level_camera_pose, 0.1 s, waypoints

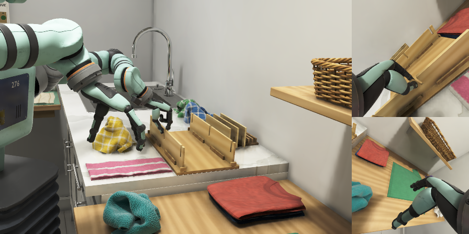R -106 241 681, 0 100 0, 97 0 -23, 81, tips 13 -10 103, 18 89 104, 3 90 105. L -26 371 1162, 11 99 0, -93 10 -36, 0, tips 13 -34 103, 14 -46 104, 6 -38 53. Base. Camera 443, 1 27 96, 100 -3 0
R474560420500600500597500477081t500500500i500500500m500500500 L494593541511599500407510464000t500500500i500500500m500500500 B500500500

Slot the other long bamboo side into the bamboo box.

L494592541511599500407510464000t505473485i506526485 B501500500
